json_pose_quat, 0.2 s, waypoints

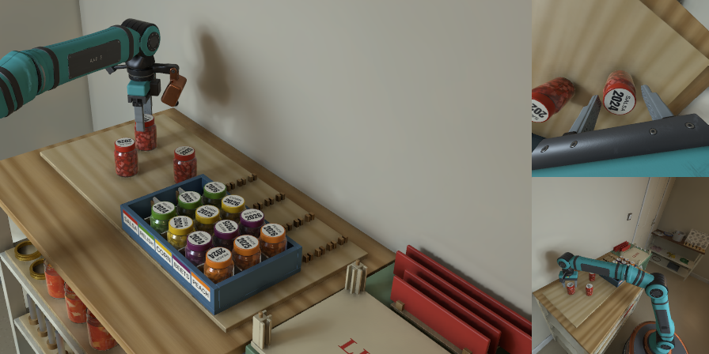R 696 528 92, 0 0 -100, 46 89 0, 68. Camera 371 -1114 946, 32 79 -53, 93 -36 3
{"arm": {"position": [0.696, 0.528, 0.092], "rotation": [0.001, -0.237, -0.972, 0.000], "gripper": 0.068}}

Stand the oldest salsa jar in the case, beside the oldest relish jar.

{"arm": {"gripper": 0.028}}
